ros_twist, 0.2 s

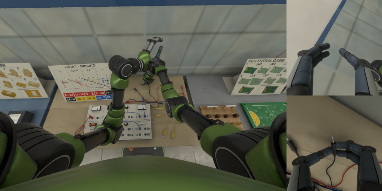R 642 -35 23, 13 5 -99, 53 -85 3, 6, tips 0 -12 129, 12 12 130, -12 11 131. L 560 -77 471, 77 -61 16, -8 -35 -93, 23, tips 0 21 146, 12 -20 147, -12 -19 147. Base. Head 0 62. Camera 97 0 825, 47 0 -88, 0 -100 0

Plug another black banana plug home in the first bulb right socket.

right_twist: {linear: {x: -0.001, y: 0.009, z: -0.062}, angular: {x: -0.01, y: -0.01, z: 0.04}}
right_gripper: {position: 0.000}
right_thumb: {thumb_x: 0.000, thumb_y: -0.013, thumb_z: 0.005}
right_index: {index_x: 0.000, index_y: 0.010, index_z: 0.003}
right_middle: {middle_x: 0.000, middle_y: 0.009, middle_z: 0.003}
left_twist: {linear: {x: 0.000, y: 0.000, z: 0.000}, angular: {x: 0.00, y: 0.00, z: 0.00}}
left_gripper: {position: 0.023}
left_thumb: {thumb_x: 0.000, thumb_y: 0.000, thumb_z: 0.000}
left_index: {index_x: 0.000, index_y: 0.000, index_z: 0.000}
left_middle: {middle_x: 0.000, middle_y: 0.000, middle_z: 0.000}
cmd_vel: {linear: {x: 0.000, y: 0.000}, angular: {z: 0.00}}
head: {pan: 0.00, tilt: 0.00}
